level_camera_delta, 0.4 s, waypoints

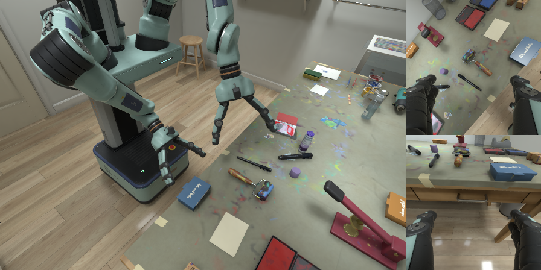R -39 654 523, 63 56 -53, -64 0 -76, 152, tips 0 -92 177, 15 90 178, -15 90 178. L 145 447 501, 29 88 -37, -96 26 -13, 152, tips 0 92 177, 15 -91 178, -15 -91 178. Camera 1371, 3 68 73, 100 -4 0

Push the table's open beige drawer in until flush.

done
